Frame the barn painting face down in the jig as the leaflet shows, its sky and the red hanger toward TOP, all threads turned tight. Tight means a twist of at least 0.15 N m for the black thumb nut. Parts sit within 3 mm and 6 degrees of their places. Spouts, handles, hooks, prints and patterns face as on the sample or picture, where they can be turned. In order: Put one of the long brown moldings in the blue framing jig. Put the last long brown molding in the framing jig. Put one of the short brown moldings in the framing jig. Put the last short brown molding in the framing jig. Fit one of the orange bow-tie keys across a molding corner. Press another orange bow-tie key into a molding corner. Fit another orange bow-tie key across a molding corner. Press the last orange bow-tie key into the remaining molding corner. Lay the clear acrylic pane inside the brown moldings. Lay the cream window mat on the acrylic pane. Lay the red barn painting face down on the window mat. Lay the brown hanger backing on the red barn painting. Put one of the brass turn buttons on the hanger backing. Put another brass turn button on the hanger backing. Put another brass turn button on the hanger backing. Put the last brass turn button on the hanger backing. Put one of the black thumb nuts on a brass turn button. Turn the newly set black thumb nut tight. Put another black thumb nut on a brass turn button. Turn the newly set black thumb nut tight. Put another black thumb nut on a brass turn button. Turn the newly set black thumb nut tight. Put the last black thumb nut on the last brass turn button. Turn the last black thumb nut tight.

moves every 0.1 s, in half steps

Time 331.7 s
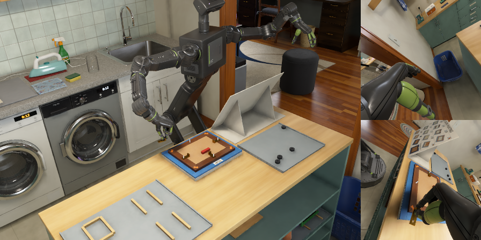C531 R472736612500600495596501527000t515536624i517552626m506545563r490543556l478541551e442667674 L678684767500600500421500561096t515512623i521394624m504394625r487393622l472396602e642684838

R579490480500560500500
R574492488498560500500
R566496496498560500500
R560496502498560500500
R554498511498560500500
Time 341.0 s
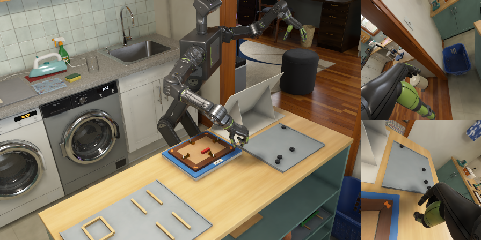C531 R560740593500600501598500519008t515530624i515563625m507543574r490541566l478539560e482680639 L672684792500600500409500541096t515512623i521394624m504394625r487393622l472396602e623684852

B502488540
B501494521
hold
hold
hold
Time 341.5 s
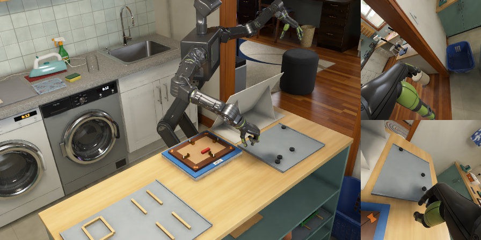C531 R569740594500600500597500524008t515530624i515563625m507543574r490541566l478539560e490679633 L669684799500600500407500536096t515512623i521394624m504394625r487393622l472396602e615684857

hold
hold
hold
hold
hold
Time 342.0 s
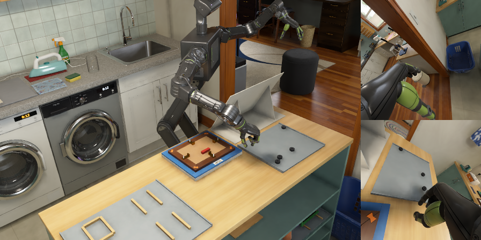C531 R569740593500600501597500524008t515530624i515563625m507543574r490541566l478539560e491680633 L669684798500600500407500536096t515512623i521394624m504394625r487393622l472396602e615684857

R520488503500506500500t500493500i500507500
R548482503500514500500
R582482504500524500500t500494500
R608488505498532500500
R620496507498536500500
